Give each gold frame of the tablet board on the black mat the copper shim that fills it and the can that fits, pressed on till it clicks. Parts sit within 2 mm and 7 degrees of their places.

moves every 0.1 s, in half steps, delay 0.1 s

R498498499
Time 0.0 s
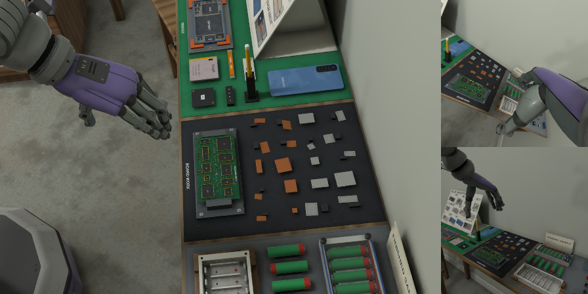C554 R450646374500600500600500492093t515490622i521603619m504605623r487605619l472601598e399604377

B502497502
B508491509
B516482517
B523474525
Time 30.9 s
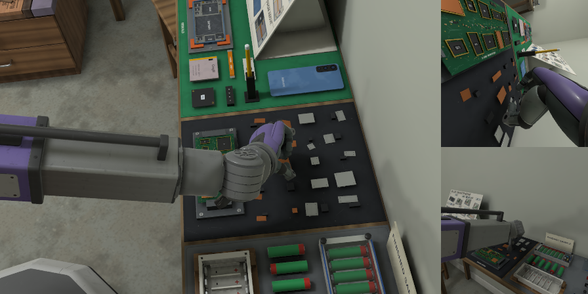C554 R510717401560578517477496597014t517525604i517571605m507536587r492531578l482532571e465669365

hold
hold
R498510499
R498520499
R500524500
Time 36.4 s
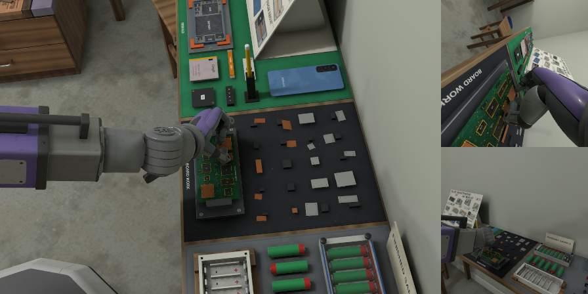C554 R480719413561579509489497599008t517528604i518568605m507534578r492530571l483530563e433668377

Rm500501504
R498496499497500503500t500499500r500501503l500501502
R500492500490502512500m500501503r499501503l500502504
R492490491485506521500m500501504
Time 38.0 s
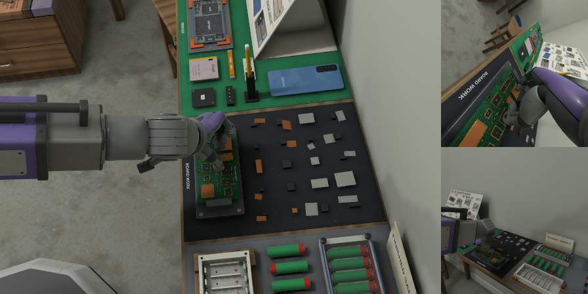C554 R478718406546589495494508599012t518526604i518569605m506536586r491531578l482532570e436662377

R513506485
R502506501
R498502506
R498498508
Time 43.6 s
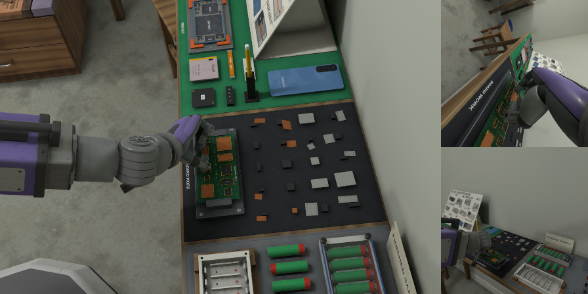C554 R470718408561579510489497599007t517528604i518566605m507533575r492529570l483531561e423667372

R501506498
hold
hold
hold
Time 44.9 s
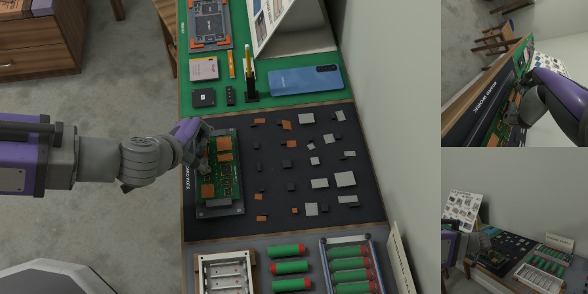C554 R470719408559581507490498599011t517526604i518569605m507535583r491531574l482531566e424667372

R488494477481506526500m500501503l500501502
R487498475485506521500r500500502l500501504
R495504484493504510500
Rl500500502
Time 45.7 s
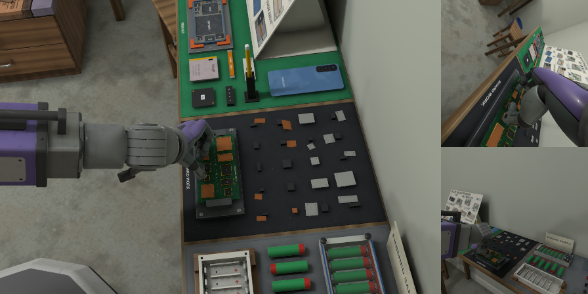C554 R469719404546589496493508599012t517526604i518569605m507536587r492531578l482532570e428662374

R503492490
R504492480
R510496468
R512500468
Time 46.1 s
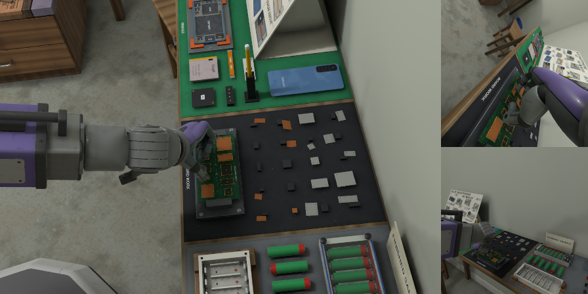C554 R470718401546589496493508599012t517526604i518569605m507536587r492531578l482532570e429661373

R507504485
R500506500
R498504508
R498500508
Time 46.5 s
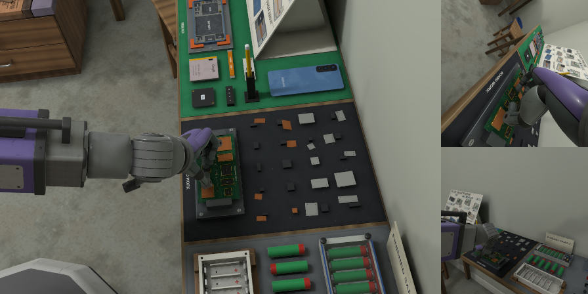C554 R471719398546589496493508599012t517526604i518569605m507536587r492531578l482532570e430662370

R498498508
hold
hold
hold
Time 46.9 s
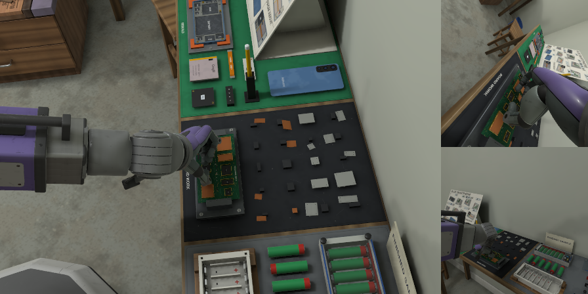C554 R471719400546589496493508599012t517526604i518569605m507536587r492531578l482532570e430662371

R498492499t500501500
R500486500t500504499i500496499m500500499r500500498l501500499
R511484505501500503500t500509497i501491496m500498496r500499496l501499497
R525484514505500506500t501513495i502487494m500498496r500499496l502499496
R549488530506498508500t500498501i500501501m499501502r500500501l500501502
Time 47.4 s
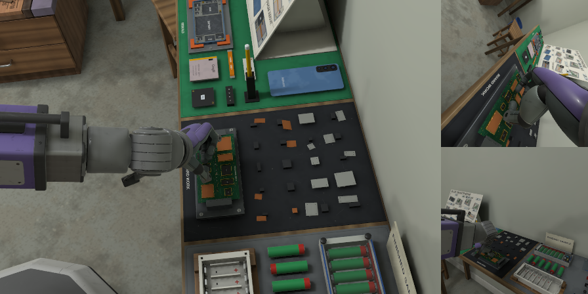C554 R472717400545589496493508599005t517530603i518565604m507536585r492531577l482532569e431660372

R570494545506498508500i499507504m499501503l500501502
R583498551508498509500m500501503
R583498551508498509500m500501501l500500502
R583498551508498509500
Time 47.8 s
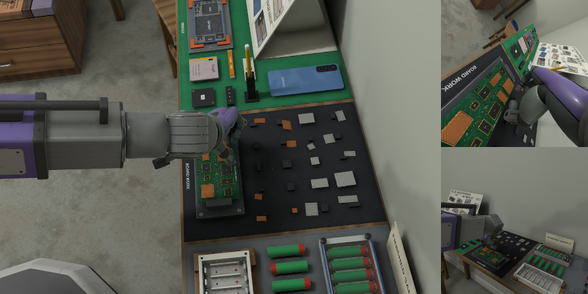C554 R485716409539592500492503600007t517529603i518566605m506536586r492531578l482532569e447660378

R583498551508498509500
R583500549508498509500
R577504547508498509500
R561508538508498509500
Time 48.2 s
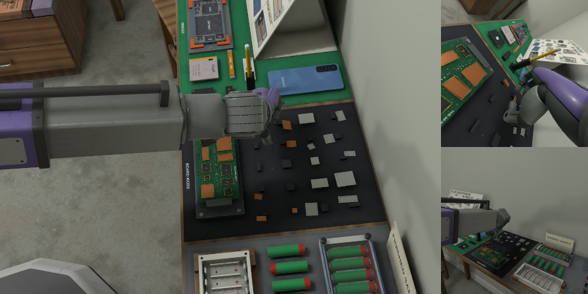C554 R503716421532595505490498599009t517528604i518567605m506537587r492531578l482532570e469662386

R542510526508498509500
R521508513
R505506504
hold
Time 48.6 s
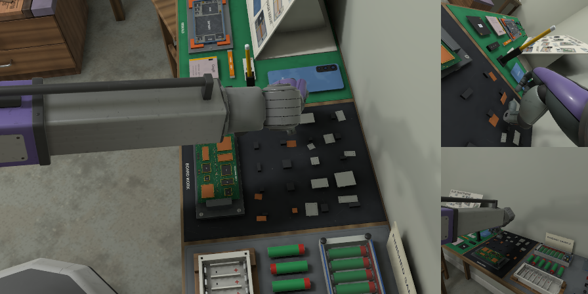C554 R513718427526596510489493599009t517528604i518567605m506537587r492531578l482532570e482665390

hold
hold
R499510497502500501500
R499520497
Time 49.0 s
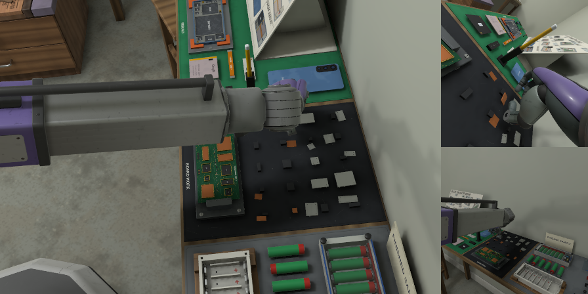C554 R513719428526596510489493599009t517528604i518567605m506537587r492531578l482532570e482665390

R499524497
R499520497
R499514497
R498508499
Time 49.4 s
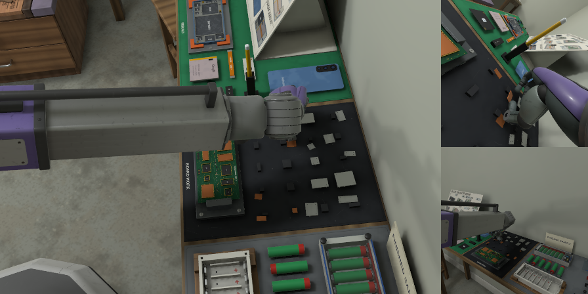C554 R513724427526596511489492599009t517528604i518567605m506537587r492531578l482532570e483670390

R498504499
hold
hold
hold
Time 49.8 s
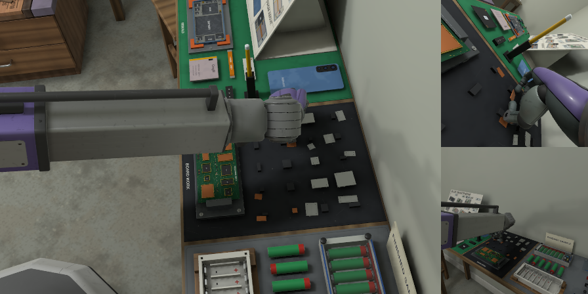C554 R513725427526596511489492599009t517528604i518567605m506537587r492531578l482532570e483671390

Rt500503500i500496499
Rt500505500i500495499
Ri500495499
Ri501495499
Rt500498500i500499500
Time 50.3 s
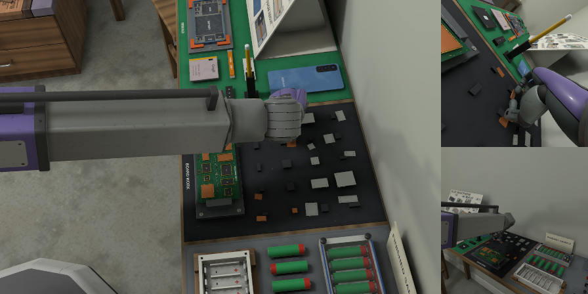C554 R513725427526596511489492599003t517532604i518563605m506537587r492531578l482532570e483671390

Rt501500499i501497499m500499498r500500498l501500499
Rt500501499i500497498m500498496r500499496l501499497
R499496497t500503499i500496498m500498496l502499496
R499494497i501496498m500498496r500499496l501499496
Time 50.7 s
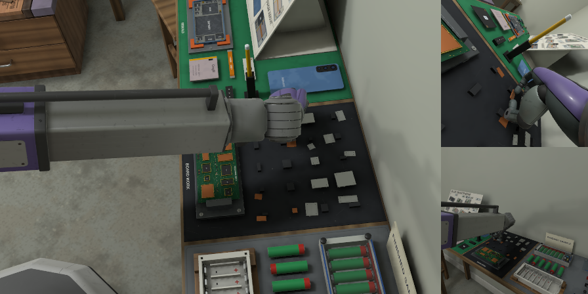C554 R513725427526596511489492599002t518531604i518562605m506535584r492530575l483531567e483671390

R498490499m500498496r500499496l501500497
R496480499501498498500m500499496r500499496l501500497
R494464494499500496500m500499496r500499496
R484458484500500492500
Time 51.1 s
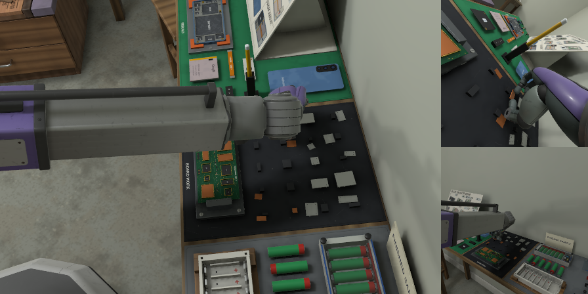C554 R512721427527596511489492599001t518532605i519562605m506533579r492529571l483531563e481668389

R469462471500502485500t500502498i500497498m500500498r500500497
R451472455500502481500
R434486442500502481500m500501500l500501501
R425496432500502481500t500501499i501496498r500500499
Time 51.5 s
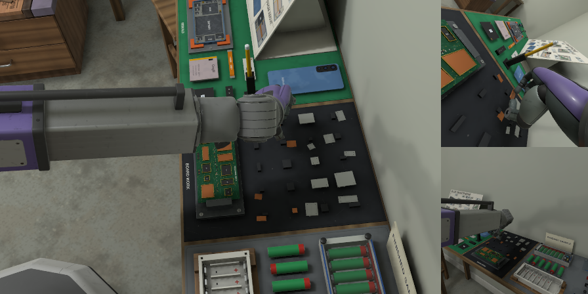C554 R505715420537592510489493599001t518532604i518563605m506533577r492529570l483530562e472663384

R423498430500502479500
R425498432500502481500
R425502432500500481500
R435506440498502480500m500500501
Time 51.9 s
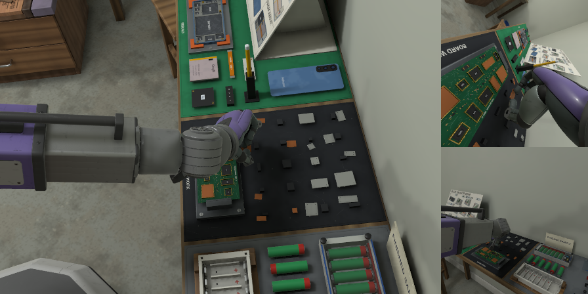C554 R490715406551586510490495599001t518532604i519563605m506534577r492529570l483531563e449664372

R449508455498502480500i500495498m501500500
R469512473498500485500t499502499m500500499r499500498l501500500
R487514488i501495498
R497514497r500500497l501500499
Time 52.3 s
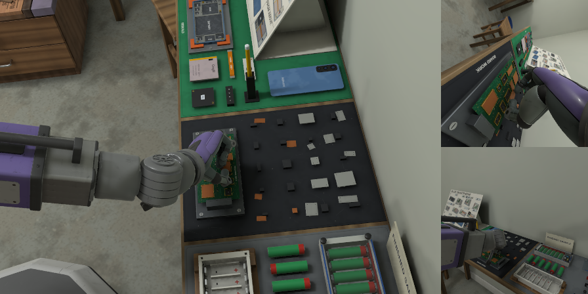C554 R481718397561578509489497599001t518532604i518563605m507534577r492529570l483531562e433667364

R500508500
R500504500
hold
Rt500501498i500496498
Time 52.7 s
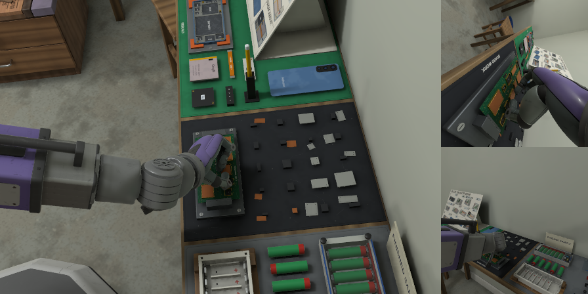C554 R481719397561579509489497599001t517532604i518563605m506534576r492529568l483531561e433668364

Rr499500499l501500501
Rr499500500
R501496498i501496498l501500502
hold
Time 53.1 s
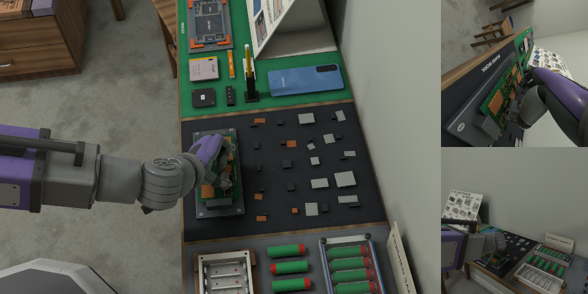C554 R481719397561579509489497599001t517532603i518563605m506534576r492529569l483531561e433668364

R501496498500498500500
R500496500500494500500
R500498500500494500500i501495498r500500498l501500500
R500502500500496500500
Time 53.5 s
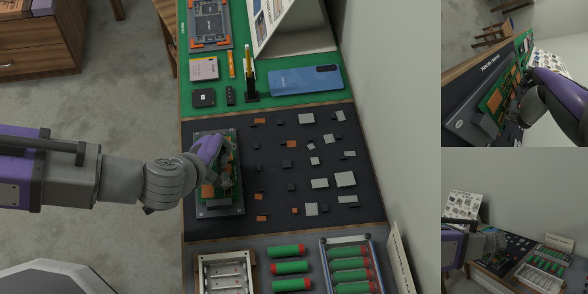C554 R481718397561579511487497599001t517532603i518563605m506534576r492529569l483531562e434668363

hold
hold
Rt500501500i500496498
Rr500500499l501500501
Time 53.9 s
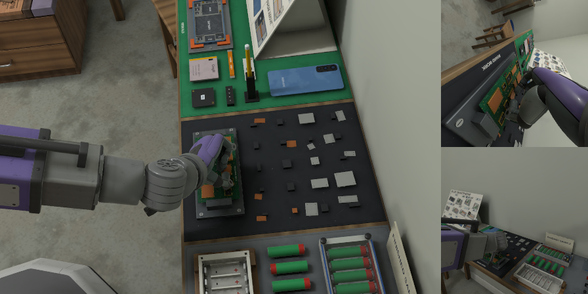C554 R481719397561579511486497599001t517532603i519563605m506534576r492529569l483531561e435668363

Rm500500501l501501502
Ri501498499r499500500l500500501
Rt500500499i501500500m500500499r499500500l500500499
Rt500499499i500501500m500500499r500500499l500500499
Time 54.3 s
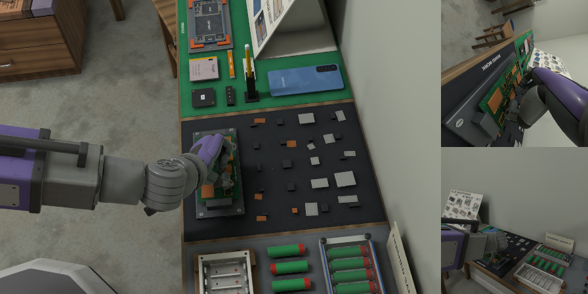C554 R481719397561579511486497599001t518532604i519563605m506534577r492529569l482531562e435668363

hold
Rt500498500i499503500m500500502r500500501l500500502
Rm500500505r500501503l500500505
R498496499496502505500m500502507r500500505
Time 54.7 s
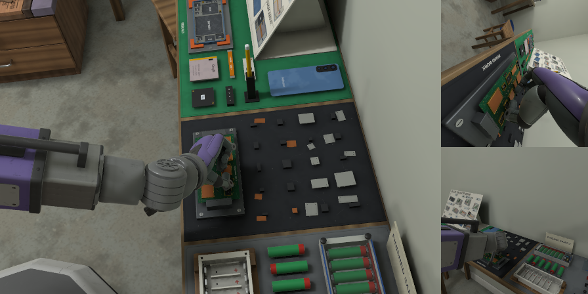C554 R481719397561579511486497599005t518530603i518565605m506534578r492530571l482531563e435668363

R500492500489506513500m500502507r500500505l501500505
R494490494485510521500m500501504r500501503l501501504
R481494481482512524500i500499500m500501503r500501502
R479498481485510521500m500501502r499501502l500501502
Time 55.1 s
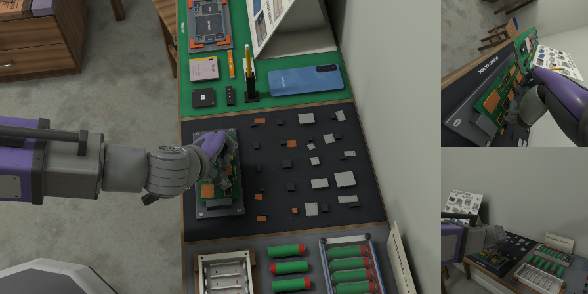C554 R479718395550587499492505600006t518530604i518566605m507535585r492530576l483531568e436663366

R489504488l500501502
R499506496497502503500l500501502
R503502499l500501502
R504498501
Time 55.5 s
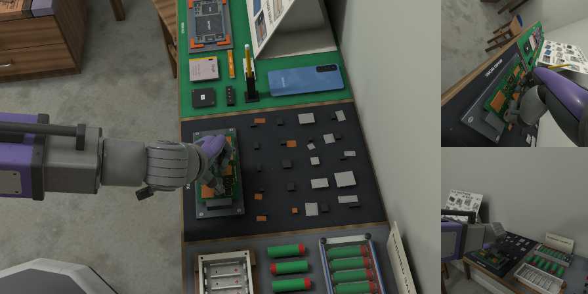C554 R478719394546589495494509599006t518530604i518565605m507536586r491531578l482532569e436662367

R504498499
R505498497
R502494492
R507492483
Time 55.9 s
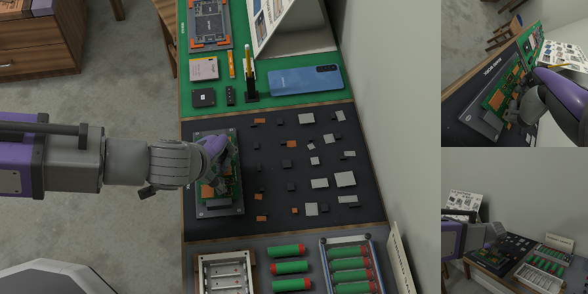C554 R479719393546589495494509599006t518530604i518565605m507536586r491531578l482532570e437662367

R515494471
R517500474
R509506490
R501506503
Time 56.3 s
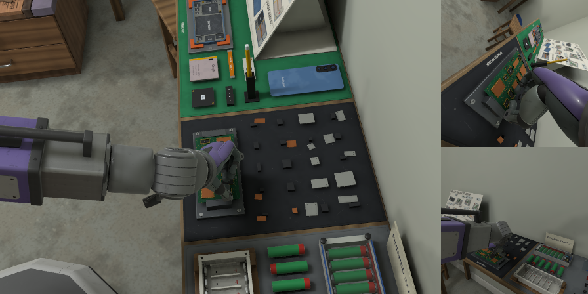C554 R482719389546589495494509599006t518530604i518565605m507536586r491531578l482532570e440662363

R498502508
R496498507
R498498508
Ri500501500
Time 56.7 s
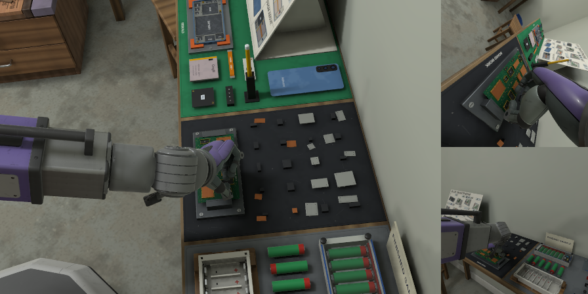C554 R481719391546589495494509599006t518530604i518565605m507536586r491531578l482532570e440662364

R499500502
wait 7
Ri499501500
hold
hold
R501494498
R502486501i500499500
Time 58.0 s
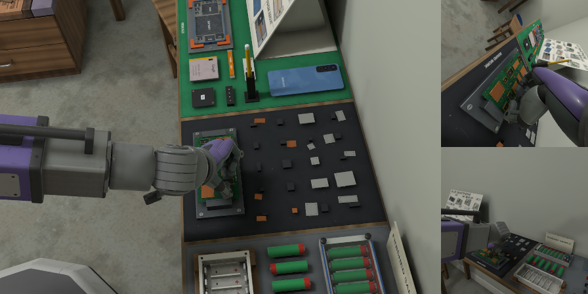C554 R481719391546589495494509599006t518530604i518566605m507536586r491531578l482532570e440662365

R508482507503500497500t500505499i501495498m500500499r500500498l501500500
R522484515504500493500t501510496i502490495m500498496r501499496l501499497
R549490532507500492500t500501500i500499500m500500501r501500500l500500501
R572494550507502490500r500500501
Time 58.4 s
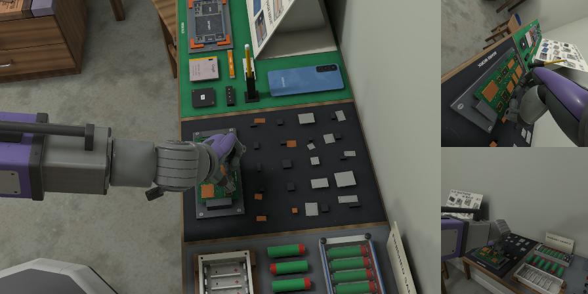C554 R484716393548588496494507600000t518534602i519561603m507536585r491531577l482532569e441661366

R583496557508502488500
R585498558508502488500t500498501
R584502560510502488500
R581506557510502488500t500500501
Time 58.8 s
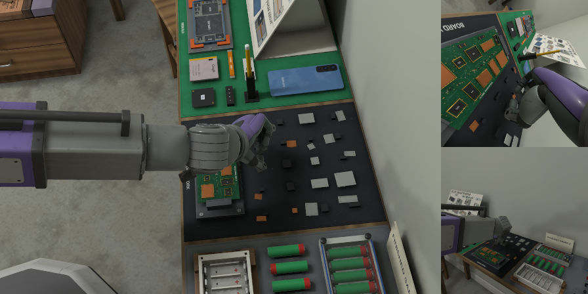C554 R503716406555584501496502600003t518532603i518563604m507536587r491531578l482532570e458664376

R563512545508502488500
R545516531508502488500
R522512515
R505506504
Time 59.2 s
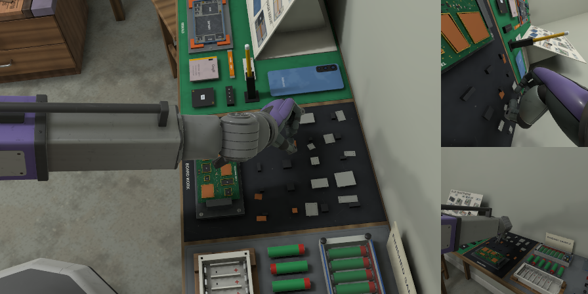C554 R516718415561579505498496600002t518532604i518563604m507536587r491531578l482532570e465670381

R498502499501500498500
hold
hold
hold
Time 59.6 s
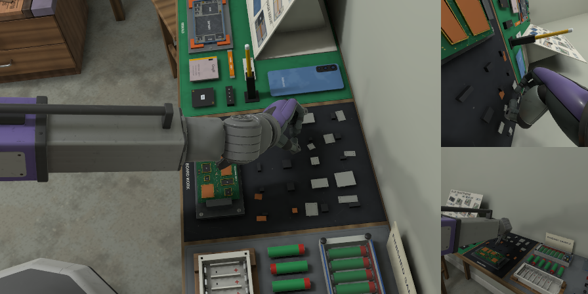C554 R516719416561579505498496600002t518532604i518563604m507536587r491531578l482532570e465671381

R499510497
R499522497
R499526497
R498522499
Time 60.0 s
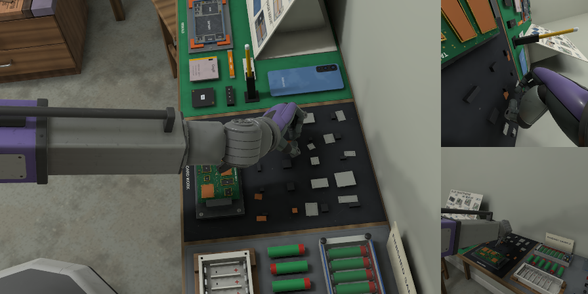C554 R516723415561579505498496600002t518532604i518563604m507536587r491531578l482532570e465674381

R498516499
R498510499
hold
hold
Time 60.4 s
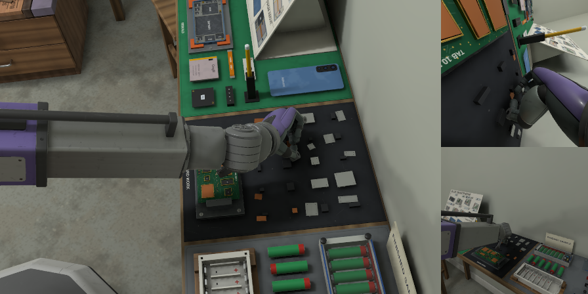C554 R516725415561579505498496600002t517533603i518563604m507536587r491531578l482532570e465676381

Rt501501500i500499500
Rt501505501i501496500
hold
Rt501504500i501495499
hold
Rt501502500i501495499
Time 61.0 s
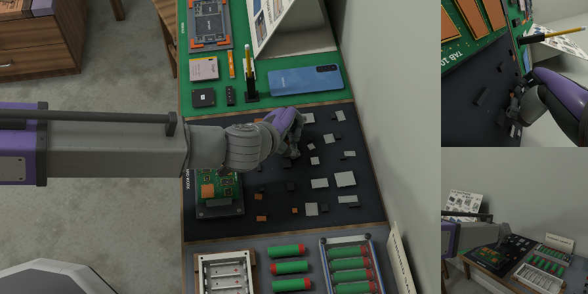C554 R516725416561579505498496600000t517537604i519561605m507536587r491531578l482532570e465676381

hold
Rt500502500
Rt500503500i501495498
Rt500501500i500497499
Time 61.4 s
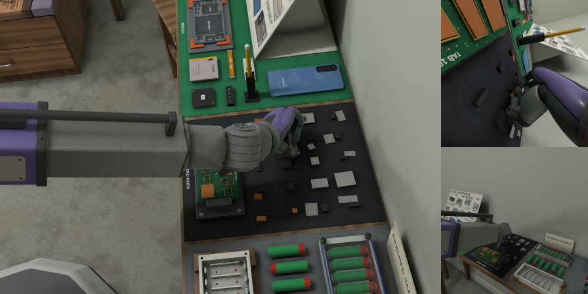C554 R516725416561579505498495600000t517538604i519561605m507536587r491531578l482532570e465676381

Rt501500499i501497498m500500499r500500498l501500500
Rt501501498i501495497m500498496r500499496l501500497
Rl502499496
R501502496m500498496r500499496l501499496
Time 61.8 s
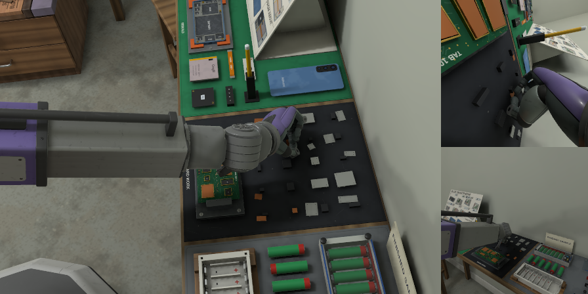C554 R516725416561579505498496600000t517538603i518561604m507535584r492530576l482531567e465676381

R501500496i501496498m500498496r500499496l501499496
R501496496m500498496r500499496
R501490496m500499496r500499496l501500498
R499470497500506500500i500497499r500499496l501501498
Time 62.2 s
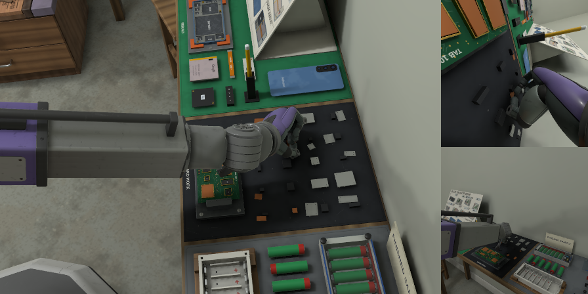C554 R516725415561579505498496600000t518537604i519560604m507533580r492529572l483530563e465676381

R492454498500512500500t500501499r500500497l501501500
R483452495501522498500m500501499
R476460490501534498500t500502499
R464478487500540500500m500501500
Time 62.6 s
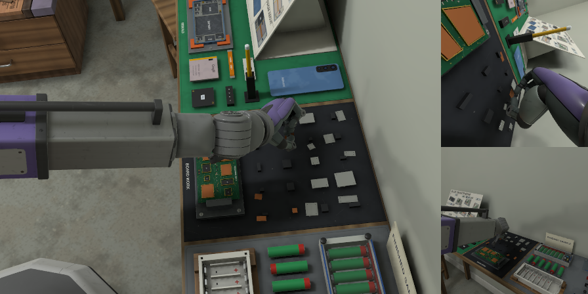C554 R514717414562579497510496599000t518537604i519559604m507533577r492529570l483531562e461669382

R455492484500540500500
R453498483500540500500
R453498483500540500500
R453498483498540499500
